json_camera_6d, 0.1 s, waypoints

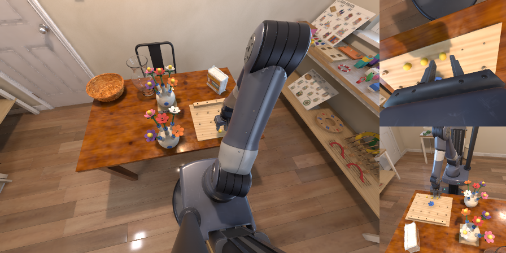R 198 10 791, 0 50 86, -98 16 -9, 37. Base. Head -8 60. Camera 745, 0 -50 -86
{"arm": {"position": [0.198, 0.010, 0.791], "rotation": [0.183, 0.849, -0.496, -0.983, 0.159, -0.091], "gripper": 0.037}, "base": [0.000, 0.000, 0.000], "head": [-0.132, 1.042]}

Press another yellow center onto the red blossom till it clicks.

{"arm": {"position": [0.198, 0.023, 0.812], "rotation": [0.183, 0.851, -0.493, -0.983, 0.162, -0.086], "gripper": 0.037}, "base": [0.000, 0.000, -0.001], "head": [-0.144, 1.037]}
